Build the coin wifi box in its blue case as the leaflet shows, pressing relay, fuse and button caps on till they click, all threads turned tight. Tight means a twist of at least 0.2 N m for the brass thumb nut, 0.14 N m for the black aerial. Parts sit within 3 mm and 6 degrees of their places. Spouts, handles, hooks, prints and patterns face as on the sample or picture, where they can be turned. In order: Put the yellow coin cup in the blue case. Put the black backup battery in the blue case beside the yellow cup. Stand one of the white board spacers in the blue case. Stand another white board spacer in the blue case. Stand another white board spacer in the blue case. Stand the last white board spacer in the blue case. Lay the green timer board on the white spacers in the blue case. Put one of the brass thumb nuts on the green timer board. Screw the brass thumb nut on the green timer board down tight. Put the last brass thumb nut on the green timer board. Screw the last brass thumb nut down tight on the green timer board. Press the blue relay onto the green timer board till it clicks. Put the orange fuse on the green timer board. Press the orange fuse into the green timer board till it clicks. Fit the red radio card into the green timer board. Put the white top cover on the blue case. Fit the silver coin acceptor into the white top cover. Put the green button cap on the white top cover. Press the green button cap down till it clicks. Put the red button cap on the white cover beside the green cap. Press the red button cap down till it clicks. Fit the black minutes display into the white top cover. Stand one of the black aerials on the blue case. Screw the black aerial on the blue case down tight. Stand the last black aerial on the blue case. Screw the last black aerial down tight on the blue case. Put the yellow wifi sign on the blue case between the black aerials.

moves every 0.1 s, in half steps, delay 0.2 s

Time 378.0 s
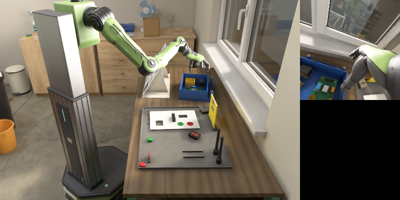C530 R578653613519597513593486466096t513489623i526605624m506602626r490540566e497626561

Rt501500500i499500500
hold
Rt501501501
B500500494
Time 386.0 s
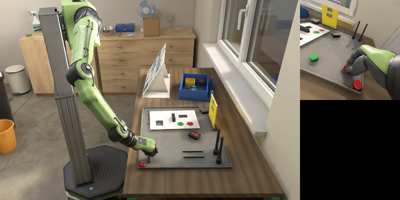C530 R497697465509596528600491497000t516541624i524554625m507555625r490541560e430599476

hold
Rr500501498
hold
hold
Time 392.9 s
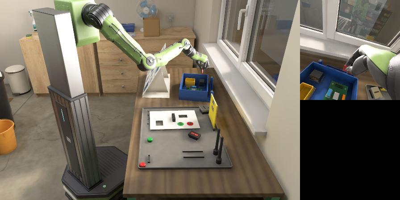C530 R585658624517595526596489476000t516542623i524554625m507555625r490543555e495624570

R498596503503494502500
R499582504503494502500
R499568504
R500550500502498501500
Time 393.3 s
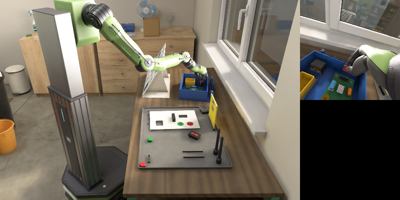C530 R585678624514594530598492479000t516542623i524554625m507555625r490543555e492627573

R498538499501498503500
R500520500
hold
R500498500
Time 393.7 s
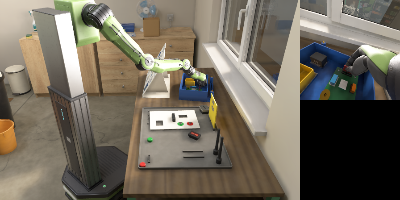C530 R584688625511594531598494481000t516542623i524554625m507555625r490543555e492626577

hold
hold
Rt504541474i493474485m497476484
hold
hold
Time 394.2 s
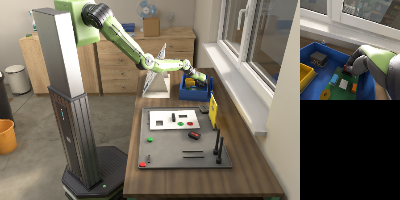C530 R584688625511594531598494481000t516542623i524554625m507555625r490543555e493626578

hold
hold
R499502497505500496500
R498506496507500493500
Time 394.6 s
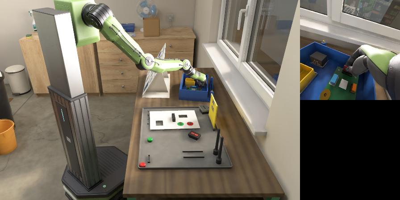C530 R584688625511594531598494481000t516541624i524554625m507554625r490543555e493626578

R496508495507500493500
R497504498509500494500
hold
hold
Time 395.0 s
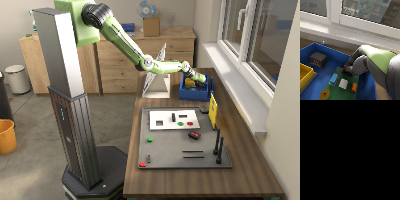C530 R584689624515593535598492481000t516541624i524554625m507554625r490543555e491627576

hold
hold
R500500500
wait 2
R500500500
R500502500
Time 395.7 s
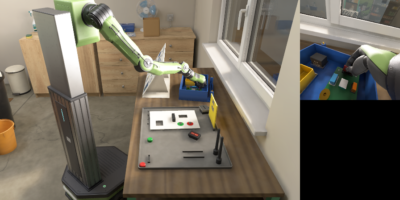C530 R584690624516592537598491481000t516541624i524554625m507554625r490543555e491628575

hold
R500502500
R500502500
R500502500
R501502498
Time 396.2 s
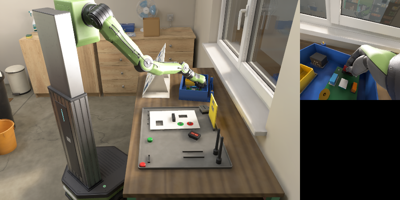C530 R584690624516592537598491481000t516541624i524554625m507554625r490543555e491628575

hold
R498502499
R497504501
hold
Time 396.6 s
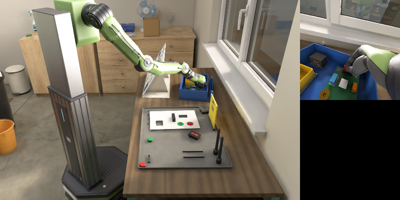C530 R584690624516591537598490481000t516541624i524554625m507554625r490543555e491628576

R500504500
hold
hold
hold
hold
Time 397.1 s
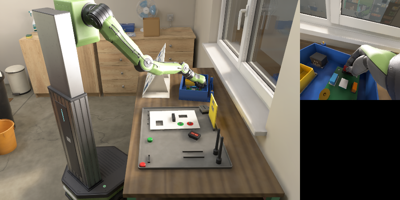C530 R584690624516591537598490481000t516541624i524554625m507554625r490543555e491628576

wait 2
R503502499495500504500
R504502501490500508500
R505500503488500511500
R506496506486500514500
R506494506487500513500
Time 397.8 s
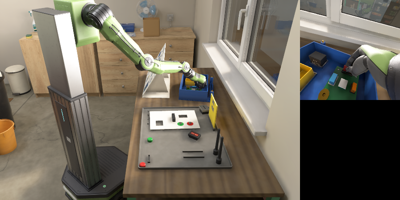C530 R585691624513594533598493481000t516541624i524554625m507554625r490543555e492627577

R503492507489498509500
R499494502493498507500
R499496502
hold
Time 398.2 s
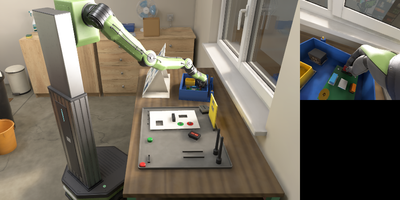C530 R585690625505597524598499482000t516541624i524554625m507554625r490543555e496623583

hold
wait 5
R499502502t505541475i493474485
hold
R500502500
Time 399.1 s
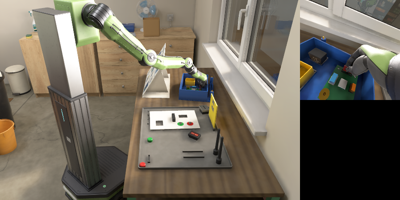C530 R585690625504597524598500482000t516541624i524554625m507554625r490543555e496622583

R500502500
R498502499
R497502501
hold
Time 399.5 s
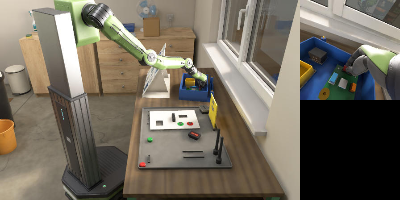C530 R585690625504597524598500482000t516540624i524553625m507554624r490543555e496622584

R500502500
R503502499
hold
R500502500
